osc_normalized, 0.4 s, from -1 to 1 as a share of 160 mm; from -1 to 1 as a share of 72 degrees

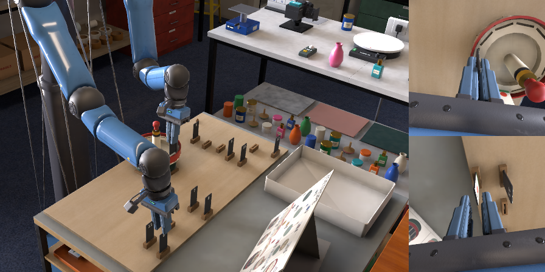R 664 -312 122, 4 10 -99, -100 0 -4, 18. L 439 -2 157, 3 -12 -99, -100 0 -3, 6. Base. Camera 1314 -1081 1066, -48 69 -54, 80 60 6

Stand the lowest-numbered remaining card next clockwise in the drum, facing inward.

[0.000, 0.000, 0.000, 0.000, 0.000, 0.000, 0.61, -0.037, 0.001, -0.037, 0.011, 0.017, 0.000, 0.99, 0.000, 0.000, 0.000]
